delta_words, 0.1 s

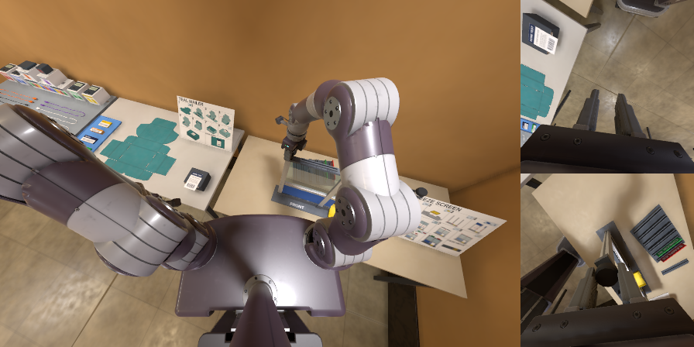R 129 615 419, 0 100 -1, 64 1 77, 35. L -382 647 165, -22 98 3, 1 4 -100, 28. Base. Head 0 62. Camera 1829, 0 88 47, 100 0 0

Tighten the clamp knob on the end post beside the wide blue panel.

R up 1 cw 25 tipright 1 close 6 L right 0 tipaway 0 E501500
